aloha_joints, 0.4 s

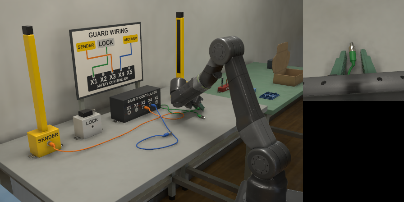R joints 25 35 91 -57 64 116, 444 -402 17, -26 -71 -66, -94 34 0, 29. Torso joints 261. Base. Camera 4 1111 569, 41 -86 -31, -91 -42 -3
[0.433, 0.613, 1.584, -0.992, 1.117, 2.029, 0.27, 0.261, 0.000, 0.000, 0.000]

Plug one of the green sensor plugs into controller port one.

[0.434, 0.614, 1.583, -0.991, 1.117, 2.026, 0.00, 0.261, 0.000, 0.000, 0.000]
